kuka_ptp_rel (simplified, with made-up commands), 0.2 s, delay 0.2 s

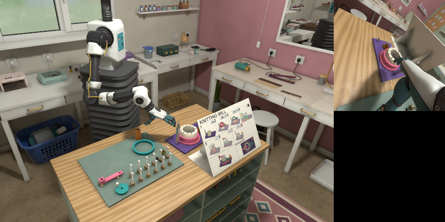R joints -3 26 111 32 -69 -8, 427 -297 904, 2 0 -100, 96 30 2, 96, tips 15 -37 106, 21 130 107, 4 130 108, -12 131 104, -30 123 86. Torso joints 445. Base. Camera 749 -1390 1672, -22 84 -51, 96 26 2

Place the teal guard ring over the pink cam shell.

PTP_REL {A1 -5.92, A2 9.01, A3 -2.01, A4 6.91, A5 9.16, A6 -0.01}
GRIP(95.9)
